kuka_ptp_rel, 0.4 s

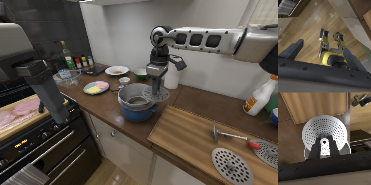R joints 110 22 -102 78 -71 90 -3, 501 -95 1108, 0 0 -100, -84 55 1, 21. L joints 143 53 -95 126 -42 101 -104, 249 177 1232, 0 0 -100, 0 -100 0, 110. Torso joints 463. Base. Camera 128 -4 1354, 82 -4 -57, -4 -100 0

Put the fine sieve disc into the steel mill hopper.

R: PTP_REL {A1 -5.56, A2 -17.82, A3 -0.06, A4 -26.38, A5 -0.85, A6 0.89, A7 -7.24}
R: GRIP(0.0)
L: PTP_REL {A1 0.01, A2 -0.07, A3 0.01, A4 -0.02, A5 0.02, A6 -0.02, A7 0.04}
